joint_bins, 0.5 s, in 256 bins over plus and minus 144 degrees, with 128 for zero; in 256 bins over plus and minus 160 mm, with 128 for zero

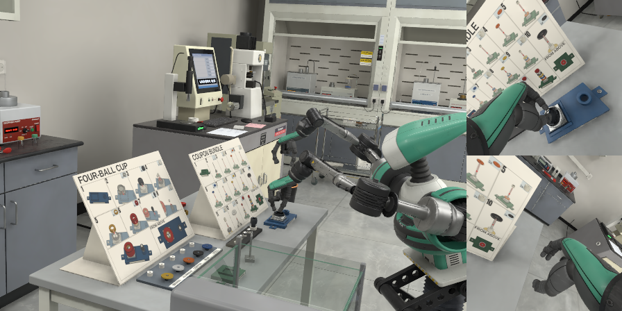R joints 14 104 36 112 81 -94 61, 498 -412 172, 1 0 -100, 81 -59 1, 51, tips 15 14 125, 24 79 126, 7 80 126, -10 40 66, -21 39 60. L joints 122 7 -88 85 74 -71 52, 567 -149 58, 1 1 -100, -87 50 0, 0, tips 15 -36 125, 16 -59 126, 7 -44 65, -10 -43 57, -22 -41 52. Torso joints 105. Base. Camera 969 1602 612, -13 -97 -20, -99 11 7

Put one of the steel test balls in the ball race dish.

128 128 128 128 128 128 128 134 128 128 128 128 128 128 128 128 128 128 128 128 128 128 128 128 128 128 128 128 128 128 15 127 136 130 127 120 130 128 128 128 128 128 128 128 128 128 128 128 128 128
